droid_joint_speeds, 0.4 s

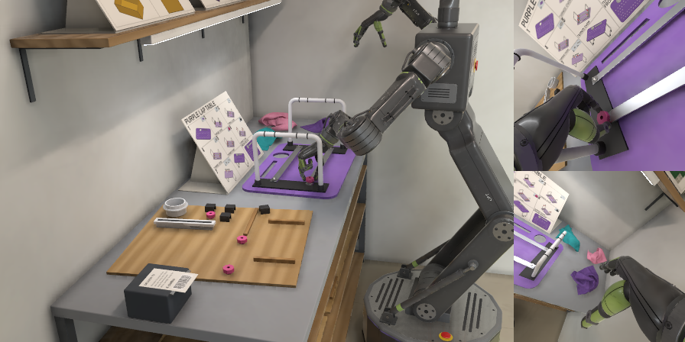R joints 52 79 -7 129 -94 103 -139, 353 -345 410, -1 0 -100, 100 -1 -1, 96, tips 15 -12 123, 21 106 124, 4 106 125, -13 107 122, -28 104 102. L joints 38 52 -73 120 14 -84 79, 410 236 41, -4 14 -99, -98 -21 1, 11, tips 20 -29 124, 15 -66 125, 7 -45 63, -10 -44 56, -22 -42 51. Torso joints 465. Base. Camera -176 1847 742, 41 -84 -36, -91 -42 -5

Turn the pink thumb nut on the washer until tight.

[0.00, 0.00, 0.00, 0.00, 0.00, 0.00, 0.00, 0.00, 0.000, 0.000, 0.000, 0.000, 0.000, 0.000, 0.000, 0.000, 0.000, 0.000, 0.000, 0.000, 0.000, 0.000, 0.000, 0.00, 0.00, 0.00, 0.00, 0.00, 0.00, -0.01, 0.75, -0.005, 0.037, 0.006, -0.003, -0.036, 0.004, 0.000, 0.004, 0.015, 0.000, 0.004, 0.008, -0.002, 0.002, 0.007, 0.000, 0.000, 0.000, 0.000]
